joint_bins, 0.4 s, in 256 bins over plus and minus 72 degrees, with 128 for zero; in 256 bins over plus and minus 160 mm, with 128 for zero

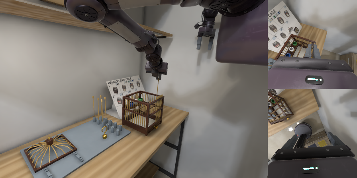R joints -17 139 23 111 -68 42 138, 440 -313 528, 0 0 -100, 0 -100 0, 110. L joints 81 56 -105 123 -22 -21 86, 475 27 347, 46 -60 -66, -80 -61 -1, 7. Torso joints 945. Base. Camera -112 544 487, 83 -50 -27, -51 -86 4

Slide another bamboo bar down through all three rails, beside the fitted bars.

128 128 128 128 128 128 128 255 122 126 126 124 135 128 121 10 128 128 128 128
